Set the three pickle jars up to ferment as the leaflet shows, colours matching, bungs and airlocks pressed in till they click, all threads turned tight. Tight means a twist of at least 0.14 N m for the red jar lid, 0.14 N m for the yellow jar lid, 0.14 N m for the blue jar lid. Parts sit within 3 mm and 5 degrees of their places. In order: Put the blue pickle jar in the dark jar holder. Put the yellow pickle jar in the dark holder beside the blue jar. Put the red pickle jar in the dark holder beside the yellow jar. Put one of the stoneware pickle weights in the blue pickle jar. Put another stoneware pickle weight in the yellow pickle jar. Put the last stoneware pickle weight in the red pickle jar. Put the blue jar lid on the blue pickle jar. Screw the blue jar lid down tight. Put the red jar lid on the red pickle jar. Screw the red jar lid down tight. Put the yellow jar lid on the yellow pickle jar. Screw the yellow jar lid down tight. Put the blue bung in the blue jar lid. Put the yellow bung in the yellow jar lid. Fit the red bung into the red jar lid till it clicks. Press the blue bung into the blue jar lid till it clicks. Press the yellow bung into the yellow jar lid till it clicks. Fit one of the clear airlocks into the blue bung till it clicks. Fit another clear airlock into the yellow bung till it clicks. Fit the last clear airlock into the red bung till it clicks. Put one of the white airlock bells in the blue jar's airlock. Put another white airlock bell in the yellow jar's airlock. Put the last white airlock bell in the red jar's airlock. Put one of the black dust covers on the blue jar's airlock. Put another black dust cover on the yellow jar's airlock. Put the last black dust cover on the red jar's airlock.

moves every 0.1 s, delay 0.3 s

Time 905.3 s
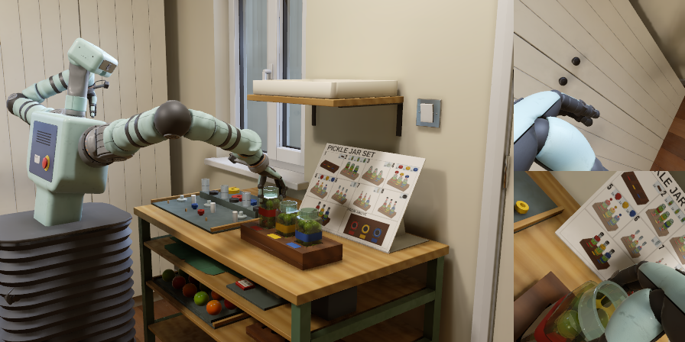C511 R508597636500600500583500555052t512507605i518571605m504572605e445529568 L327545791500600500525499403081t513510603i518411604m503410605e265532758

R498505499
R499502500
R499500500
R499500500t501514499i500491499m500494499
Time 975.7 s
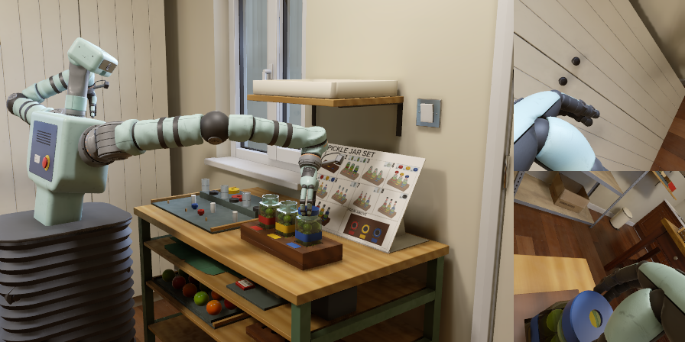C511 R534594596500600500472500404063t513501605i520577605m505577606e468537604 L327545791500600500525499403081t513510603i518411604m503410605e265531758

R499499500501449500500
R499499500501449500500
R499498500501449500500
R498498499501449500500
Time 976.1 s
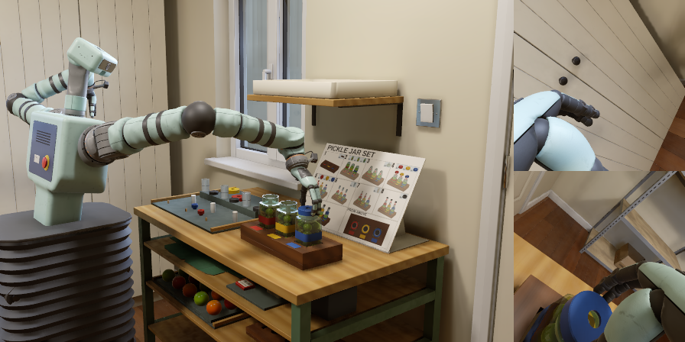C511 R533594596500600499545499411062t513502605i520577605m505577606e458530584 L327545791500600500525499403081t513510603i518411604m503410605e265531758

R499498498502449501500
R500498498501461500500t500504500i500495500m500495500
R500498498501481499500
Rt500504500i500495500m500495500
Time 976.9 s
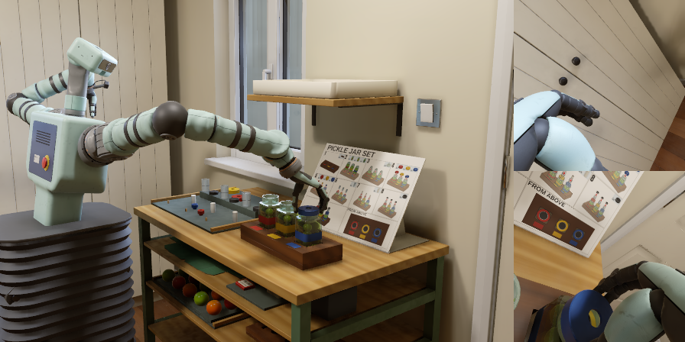C511 R533594596500600500600500506055t513505605i520573605m505573606e445530567 L327545791500600500525499403081t513510603i518411604m503410605e265531758

R499498500500531500500t502528495i498486499m500486497
R499499500500544500500
R500498500500550499500t503527495i498485498m500485497
R500498499499552499500e525500531
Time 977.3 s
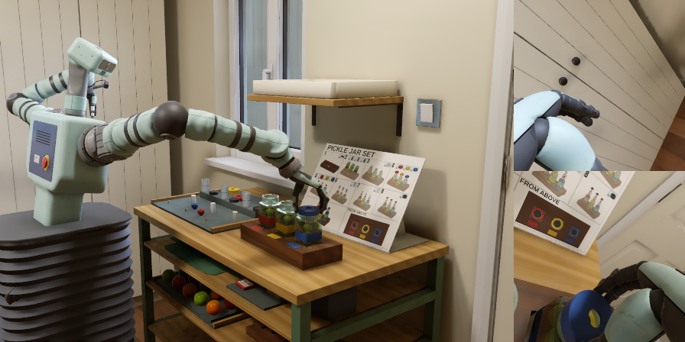C511 R533594596500600500600500496052t512507605i520572605m505572605e445530567 L327545791500600500525500403081t513510603i518411604m503410605e265531758

R500498500499552500500
R500498500499552500500t502526496i499487499m500487498
R499498500499552500500t502525496i499488499m500488498
R499497500499552500500t502523497i499489499m500489498
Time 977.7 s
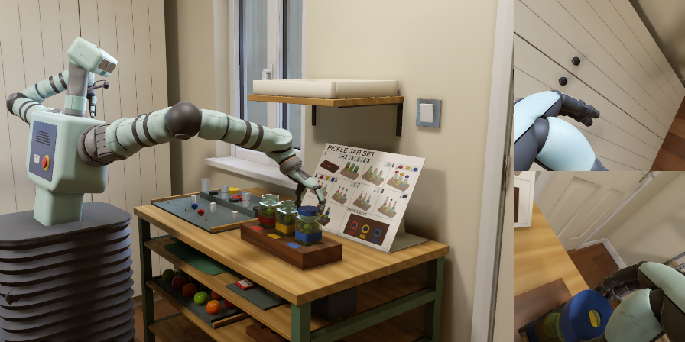C511 R533594596500600501572501431051t513507605i520571605m505571605e453530576 L327545791500600500525500403081t513510603i518411604m503410605e265531758

R499498499499551500500t502522497
R499497500499539500500t502521497i498490499m500490498
R498497501499518500500t502520497
Rt503525496i498488499m500487498
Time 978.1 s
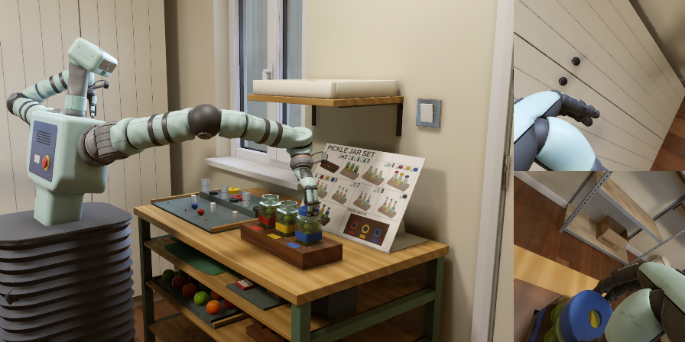C511 R534595596500600501500501400051t512507605i521571605m505571605e464533595 L327545791500600500525500403081t513510603i518411604m503410605e265531758

Rt503527495i498486498m500486497
hold
Rt501514499i499493500m500493499
Rt499500500i500501500m501500500
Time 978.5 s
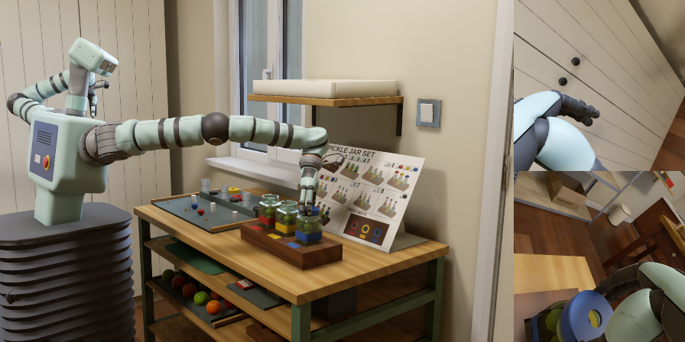C511 R534595596500600500465500406051t512507605i520571605m505571605e469539606 L327545791500600500525500403081t513510603i518411604m503410605e265532758

Rt500499500i500501500m500501500
Rt500498500i500501500m500501500
Rt500498500i500502500m500502500
Rt500498500i500503500m500503500
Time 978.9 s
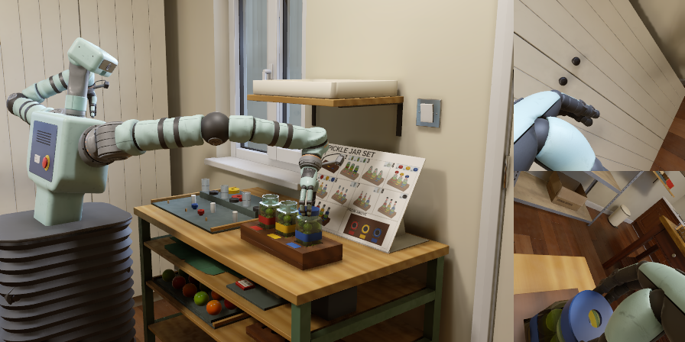C511 R534595596500600500466500406054t512506605i520573605m505573606e469539606 L327545791500600500525499403081t513510603i518411604m503410605e265531758

Rt500497500i500504500m500504500
Rm501503500
Ri500501500m501501500
hold
R499498499500489500500
R499499499500468500500
R498498499501454500500
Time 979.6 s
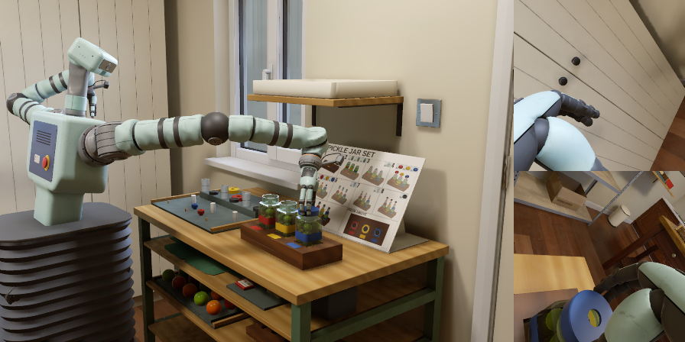C511 R534594596500600500466500406062t512502605i520577605m505577606e469539606 L327545791500600500525499403081t513510603i518411604m503410605e265531758

R498498499501450500500
R498498500501449500500
R499498501501449500500
R499499500501449500500
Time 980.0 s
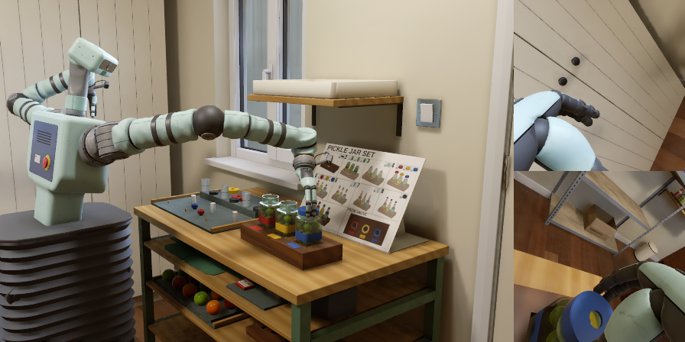C511 R534594596500600500507500400062t512502605i520577605m505577606e464533593 L327545791500600499525499403081t513510603i518411604m503410605e265532758

R499499499501449500500
R499498499501449500500
R498498499501448500500
R499498499501460500500t500504500i500495500m500495500
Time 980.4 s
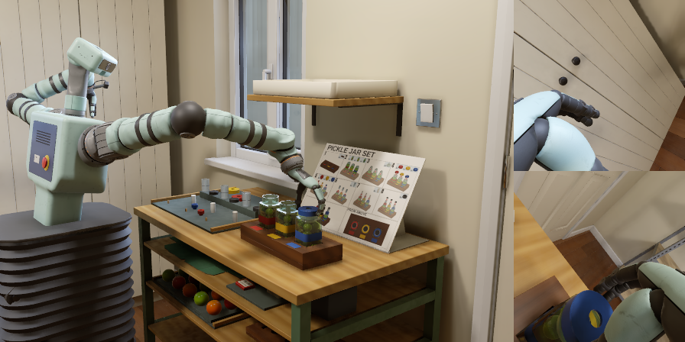C511 R533595596500600499576500435062t512502605i520577605m505577606e453530575 L327545791500600499525499403081t513510603i518411604m503410605e265531758

R501497498501481499500
Rt500504500i500495500m500495500
Rt500504500i500495500m500495500
R499498499501502500500i499498500m500498499
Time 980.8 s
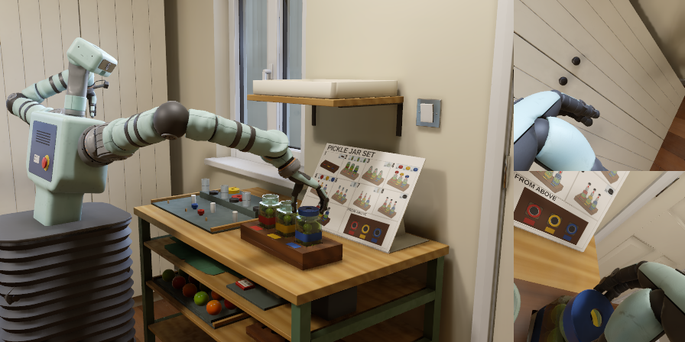C511 R533594596500600499600500501061t512503605i520576605m505576606e445530567 L327545791500600500525499403081t513510603i518411604m503410605e265531758

R498498499500503500500t501515499i499494500m500494499
R498499499500513500500t502525497i499489499m500489498
R499499500500532500500t502527496i499486499m500486497
R499499500500546500500t502528495i498484498m500484497
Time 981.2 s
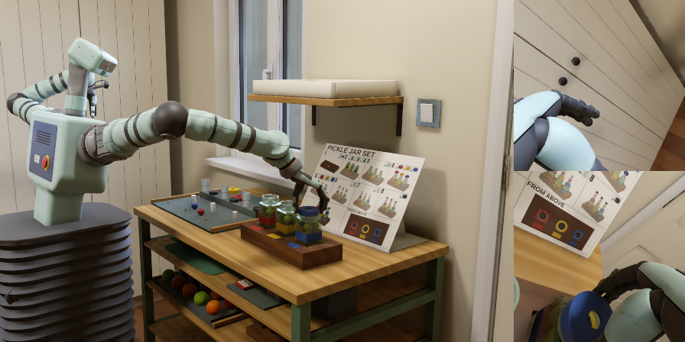C511 R533594596500600500600500505054t512505605i520571605m505572606e445530567 L327545791500600500525499403081t513510603i518411604m503410605e265531758

R500498500500552500500i498484498
R500498500499553500500e526502532
R500498500499553500500
R499498500499553500500
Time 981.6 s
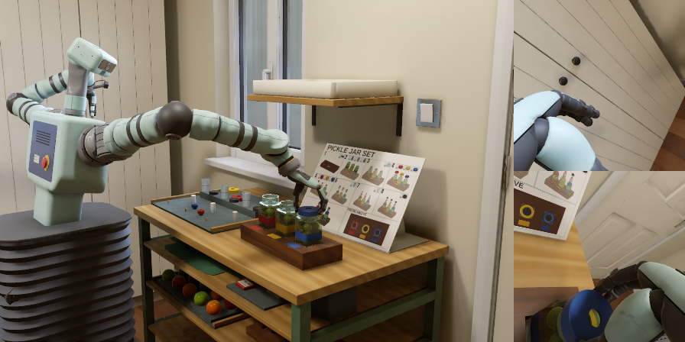C511 R533595596500600501593501463051t513508605i521571605m506572605e448530570 L327545791500600500525500403081t513510603i518411604m503410605e265531758

R499498500499553500500
R499497500499546500500
R498497501499534500500
R498497500499526500500t507527496i497487499m499486497
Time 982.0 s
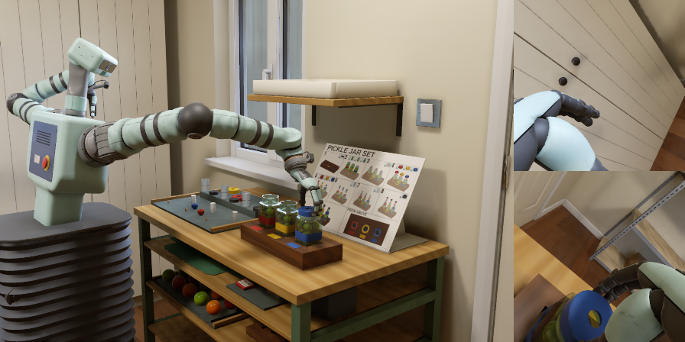C511 R534595596500600501536501407051t512507605i521570605m506571605e459532585 L327545791500600500525500403081t513510603i518411604m503410605e265532758

R498497500500524500500
R497497501500518500500t514524497i497488499m498487497
R497497501500509500500t517521498i497490499m498489498
Rt520518499i496491499m497490498
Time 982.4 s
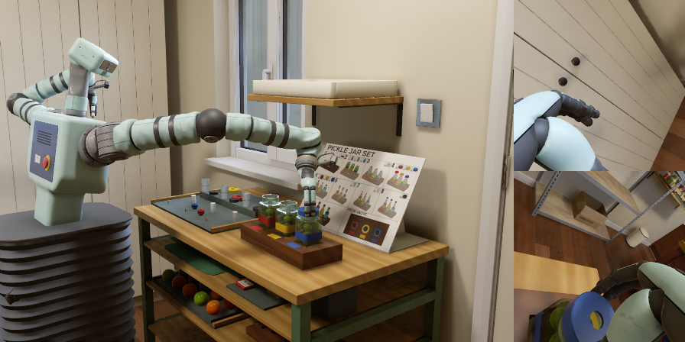C511 R534595596500600500481500402050t505508604i522569605m507572605e467536600 L327545791500600500525500403081t513510603i518411604m503410605e265532758

Rt519516499i496492499
Rt518515499i496492499
Rt508507501i498496500m499495500
Rt499500500i501499500m501500500
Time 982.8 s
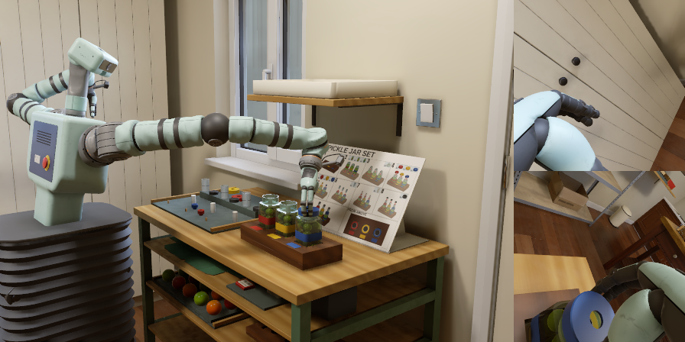C511 R534595596500600500466500406050t503508604i522569605m507572605e469539606 L327544791500600500525500403081t513510603i518411604m503410605e265532758

Rt494500499i501500500m501501500
Rt495499499i501501500m501501500
Rt497499500i500502500m500502500
Rt498498500i500503500m500502500
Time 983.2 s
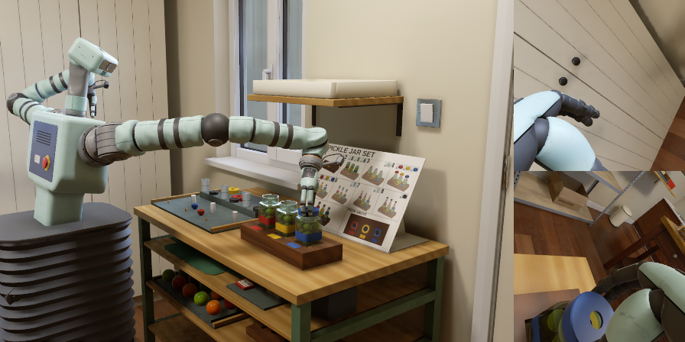C511 R534595596500600500466500406053t508507604i522570605m506573606e469539606 L327544791500600500525500403081t513510603i518411604m503410605e265532758

Rt503494500i498507500m500506500
Rt506495501i498507500m499505500
Rt507497501i498503500m499502500
Rt506500501m499499500
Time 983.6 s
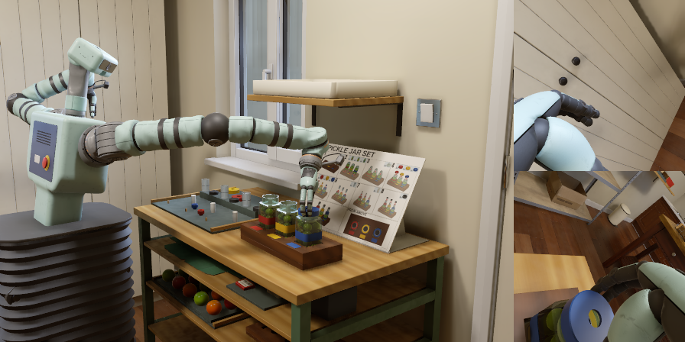C511 R534595596500600500465500406057t503505604i523573605m507575606e469540606 L327545791500600500525499403081t513510603i518411604m503410605e265532758

R499494500t504498500i499502500m499501500
R498487500
R496482506500498500500
R493480516500494500500t501499500
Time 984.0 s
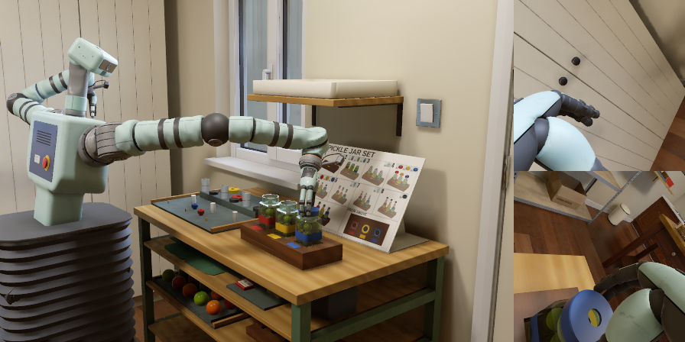C511 R534595596500600500465500406066t510500605i521578605m506579606e469540606 L327545791500600500525499403081t513510603i518411604m503410605e265532758

R488483529500489500500
R484489542500483500500
R482495550500476500500
R481499554500470500500
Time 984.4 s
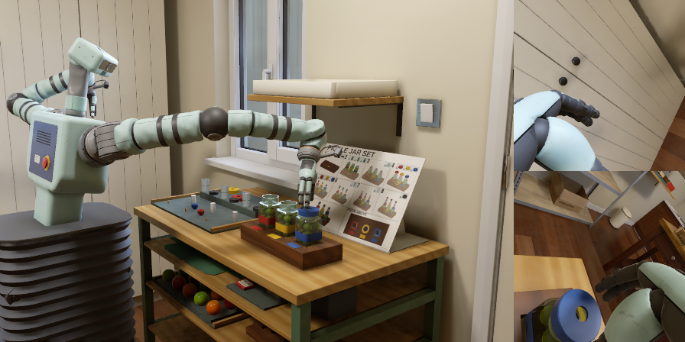C511 R533588600500600500469500405070t512498605i520581605m505580606e467534605 L327545791500600500525500403081t513510603i518411604m503410605e265532758

R481501553500467501500
R482503549501465501500
R483503547501465501500
R484503545501466501500
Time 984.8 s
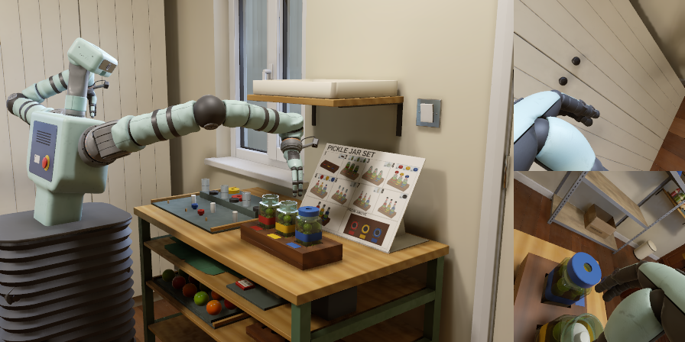C511 R525586621501600499504499400070t513498605i520581605m505580606e465527602 L327545791500600500525499403081t513510603i518411604m503410605e265532758

R484503545501465501500
R484503544501465500500
R484503544501465500500
R484503545500466501500
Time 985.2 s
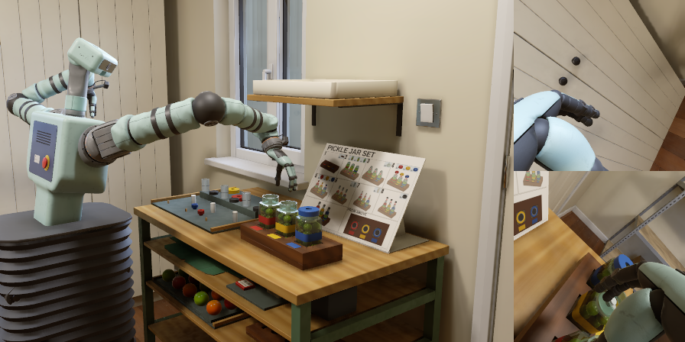C511 R518588642500600499555499416070t513498605i520581605m505580606e464525602 L327545791500600500525499403081t513510603i518411604m503410605e265532758

R483503548500466501500
R482504551501465501500
R481504554501466501500
R481504556501470500500
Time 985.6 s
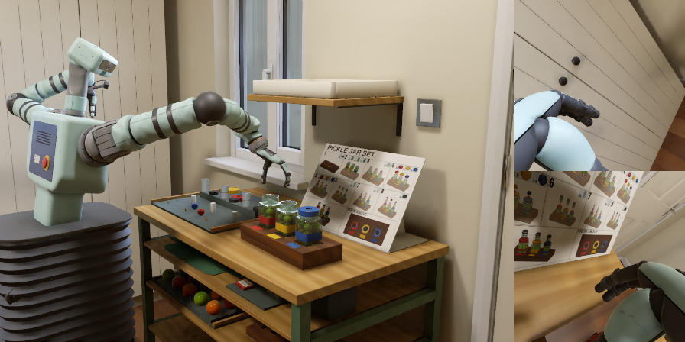C511 R511589663500600499590499456070t513498605i520581605m505580606e465525605 L327545791500600500525499403081t513510603i518411604m503410605e265532758

R481504557501475500500
R480505558501480500500
R479505559501484500500
R479504559501487500500
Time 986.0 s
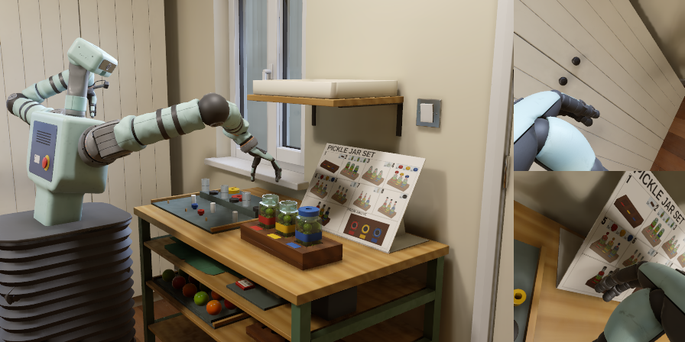C511 R503591687500600499600500504070t513498605i520581605m505580606e467527614 L327545791500600500525499403081t513510603i518411604m503410605e265532758

R480504558502488500500
R480504558501488500500
R480506557501489500500
R480507557501490500500
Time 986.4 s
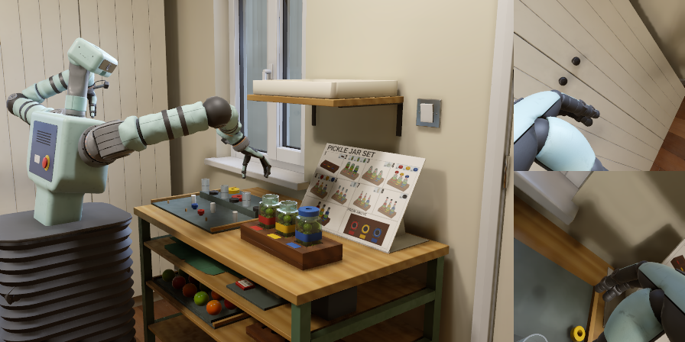C511 R495594713500600499595500530070t513498605i520581605m505580606e467530634 L327545791500600500525499403081t513510603i518411604m503410605e265532758

R481513555501491500500
R482521552502491500500
R485527542502493499500
R490531528501496499500
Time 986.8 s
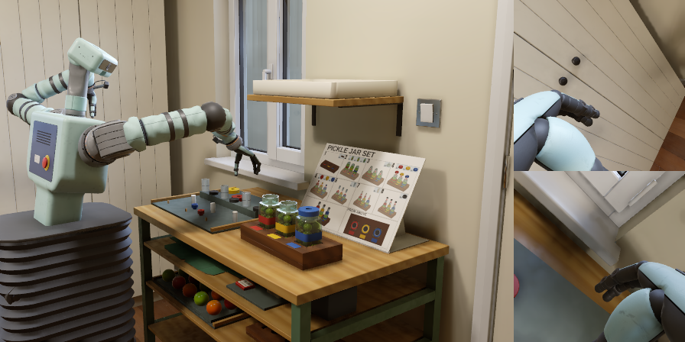C511 R486596739500600499589501545070t513498605i520581605m505580606e461536655 L327545791500600500525499403081t513510603i518411604m503410605e265532758

R494529515501498499500
R497523505
R499515500501499500500
hold
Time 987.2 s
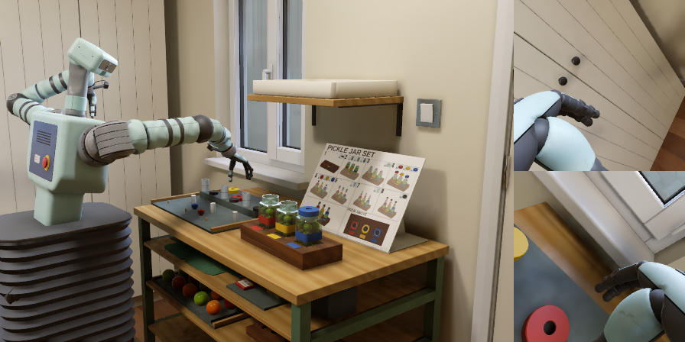C511 R480608758500600499584501554070t513498605i520581605m505580606e450548673 L327545791500600499525499403081t513510603i518411604m503410605e265532758

hold
hold
hold
R500499498
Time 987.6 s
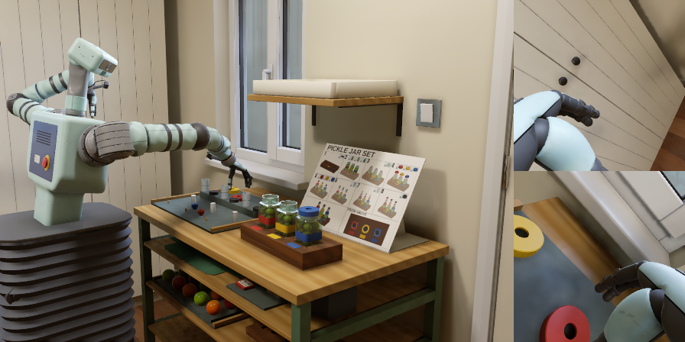C511 R479615760500600500583500555070t513498605i520581605m505580606e447553675 L327545791500600500525499403081t513510603i518411604m503410605e265532758

R501500497
R500500497
hold
hold
R499504497
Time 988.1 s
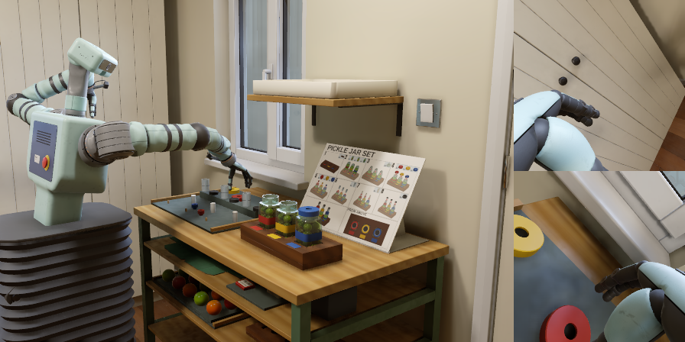C511 R479616760500600500583500555070t513498605i520581605m505580606e447553675 L327545791501600499525499403081t513510603i518411604m503410605e265532758

R499510496
R499515497
R499517498
R499515497
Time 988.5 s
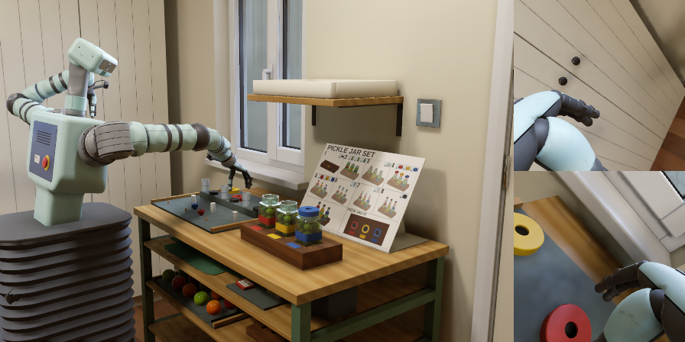C511 R479617760500600500583500555070t513498605i520581605m505580606e447554675 L327545791501600499525499403081t513510603i518411604m503410605e265532758

R499510498t500502500i500498500m500498500
R499505498t500508500i500492500m500492500
Rt500511500i500489500m500489500
Rt500502500i500501500m500500499
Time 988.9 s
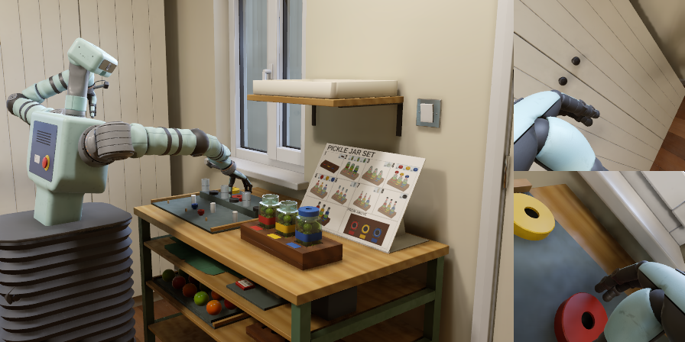C511 R479624759500600500583500555070t513498605i520581605m505580606e446559675 L327545791501600499525499403081t513510603i518411604m503410605e265532758

Rt500507500i500497500m500497499
Rt501517499i499492500m500493499
Rt502527496i499485499m500486498
Rt502526495
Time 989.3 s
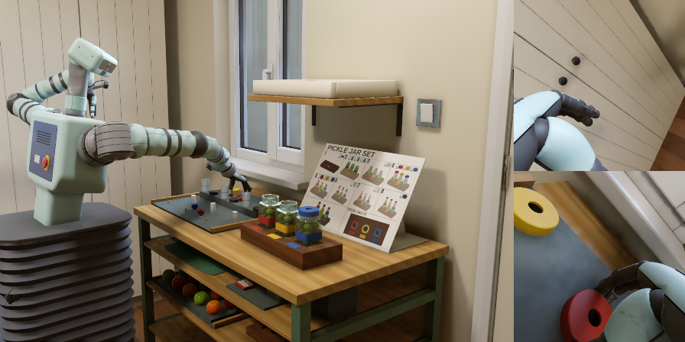C511 R479626759500600500583500555055t513505605i520574606m505573606e446560675 L327545791501600499525499403081t513510603i518411604m503410605e265532758

Rt502527495i499485499m500485498
Ri499485498m500485497
hold
Rt501527494
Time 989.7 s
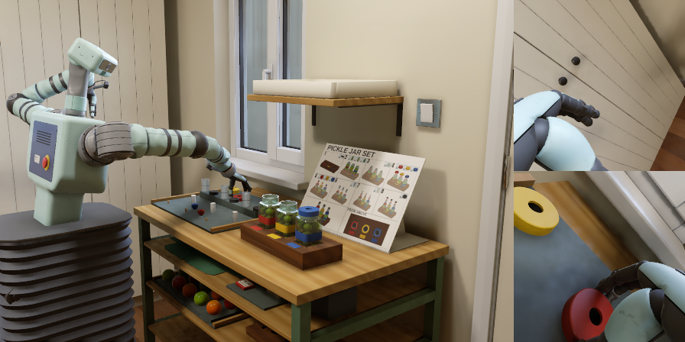C511 R479626759500600500583500555051t513509605i520572606m505573605e446560675 L327545791501600499525499403081t513510603i518411604m503410605e265532758

hold
R500497498t501526495i499487499m500487498
R500490498t501525496i499488499m500488498
R500482497t501523496i499489499m500489498
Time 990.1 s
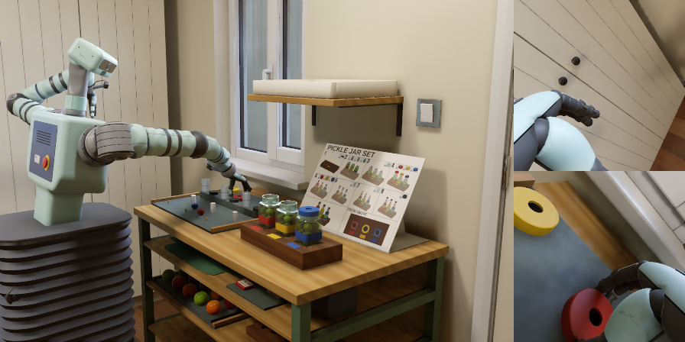C511 R479626759500600500583500555051t513508605i521571605m505572605e446560675 L327545791501600499525499403081t513510603i518411604m503410605e265532758

R500473494t501521497i498490500
R501464489t501520498m500490499
R504460477500501500500t501519498i499491500
R508460464t501521497i499490499
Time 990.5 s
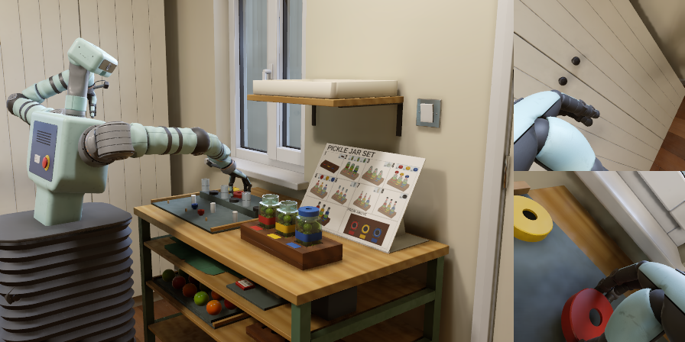C511 R479621759500600500583500555051t513508605i521571605m505572605e447557675 L327545791501600499525499403081t513510603i518411604m503410605e265532758

R511465453t501525496i499488499m500488498
R512473446500501501500t501528495i499487499m500487498e526478450
R513481442m500486497
R514486440499501501500t502528494
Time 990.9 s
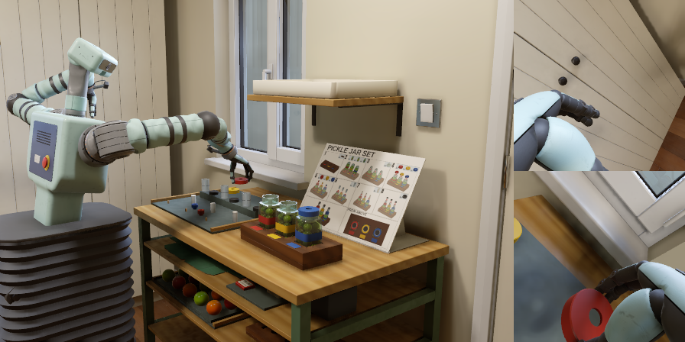C511 R482604747501600501584499555051t513508605i520572605m505572605e457543664 L327545791501600499525499403081t513510603i518411604m503410605e265532758

R514488440498502501500i498486499
R513489440
R513489440499501501500t502526496i499487499
R514489440499502501500t502524496m500487498
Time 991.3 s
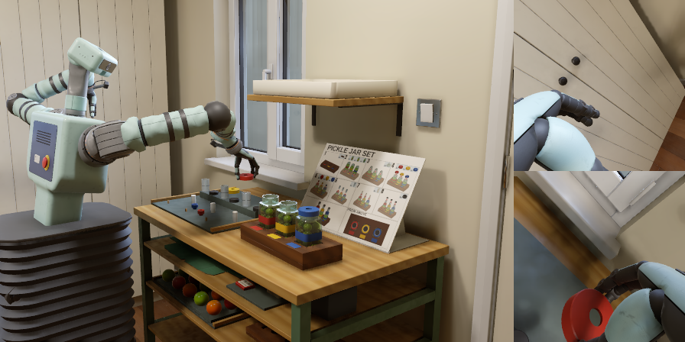C511 R488597722501600501585498553051t512508605i521572605m505572605e467534639 L327545791501600499525499403081t513510603i518411604m503410605e265532758

R514489440499502501500t502523496i499489499m500488498
R514489440t501520497i499490499m500490498
R514489440499502501500t501519497i499491499
R513490440t501518498m500491499
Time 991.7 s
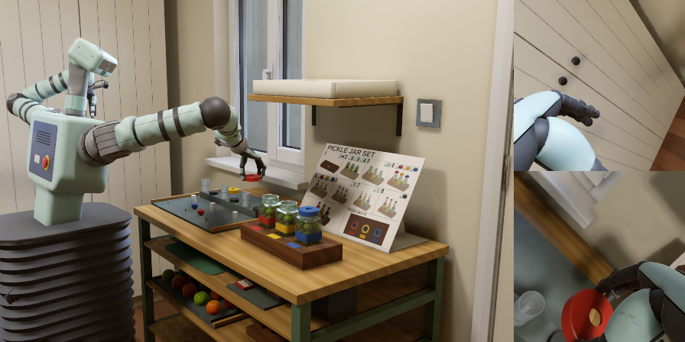C511 R493592696501600501586499551051t513508605i521572605m505572605e468529614 L327545791501600499525499403081t513510603i518411604m503410605e265532758

R513490440
R514490440500501500500
R514492441t501520498
R512495444499501501500t501523497i499490500m500489498
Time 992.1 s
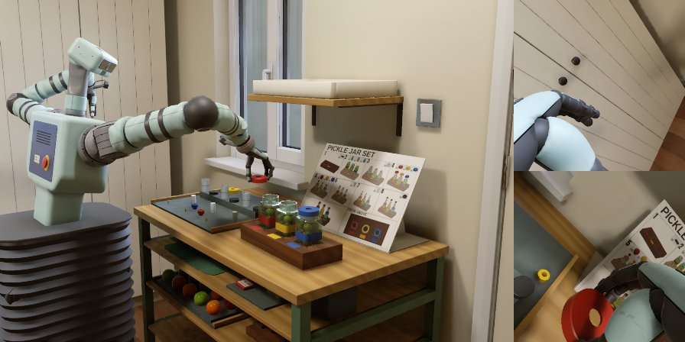C511 R499588673500600500587499550051t513508604i521572605m505572605e461527590 L327545791501600499525499403081t513510603i518411604m503410605e265532758

R510500452t502525496i498489500m500488498
R508505463t502528495i498487499m500487497
R505510477i498486499m500486497
R502511489
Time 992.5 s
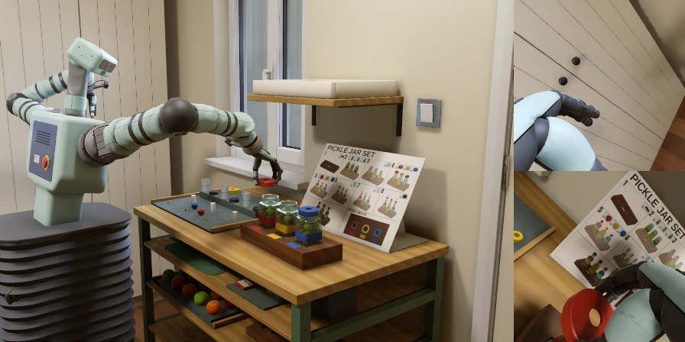C511 R505585644500600500587500548051t513508605i521572605m505572605e448528571 L327545791501600500525499403081t513510603i518411604m503410605e265531758

R500507496
R500501499
hold
Rt502526495i499487499m500487498
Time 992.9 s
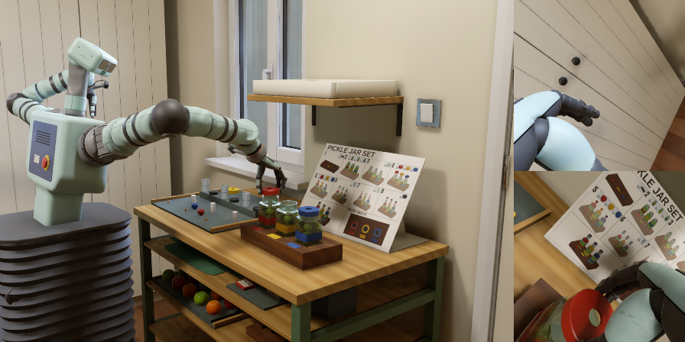C511 R507590636500600500587500548051t513508605i520571605m505572605e444528566 L327545791500600500525499403081t513510603i518411604m503410605e265531758

hold
hold
R499498500t501525496i499488499m500488498
R499498501
Rt501523497i499489499m500489498
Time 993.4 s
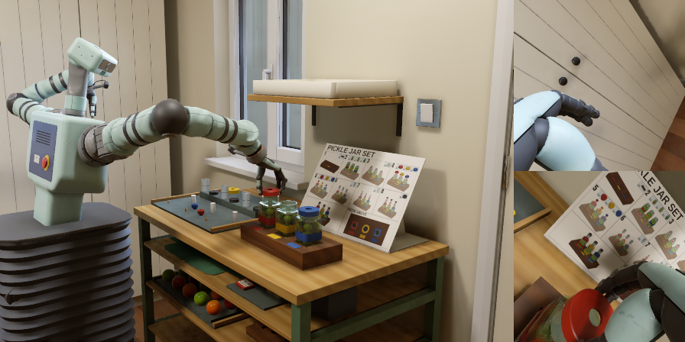C511 R507590635500600500588500548051t513508605i520571606m505572605e444528567 L327545791500600500525499403081t513510603i518411604m503410605e265531758

Rt501522497
Ri499490499
hold
R499499500
R499500500
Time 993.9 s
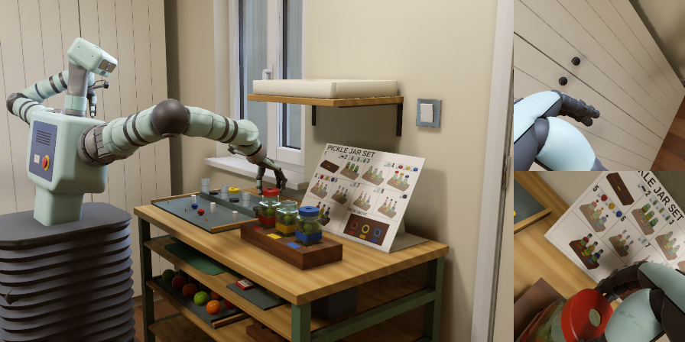C511 R507590636500600500588500548051t513508605i520571605m505572605e444528567 L327545791500600500525499403081t513510603i518411604m503410605e265531758

R500501500
R500503500t501523496i499489499
R499503499
R499503499
